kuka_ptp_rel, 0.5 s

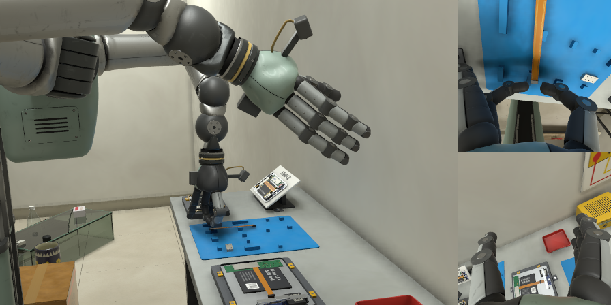R joints 75 126 -64 143 -38 -12 -131, 440 -486 1189, 86 -9 -50, -29 -90 -33, 126, tips 0 -75 145, 23 74 147, 0 74 147, -23 74 147. L joints 93 19 -112 117 -63 -3 -80, 375 25 872, -7 -10 -99, 9 -99 10, 16, tips 0 18 129, 23 -100 132, 0 -16 131, -23 -101 131. Torso joints 759. Base. Camera 82 -1180 1298, 27 94 -20, 96 -28 -4

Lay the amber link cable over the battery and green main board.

L: PTP_REL {A1 -0.77, A2 -0.19, A3 -0.50, A4 -0.58, A5 0.44, A6 -0.72, A7 -0.51}
L: GRIP(16.5)
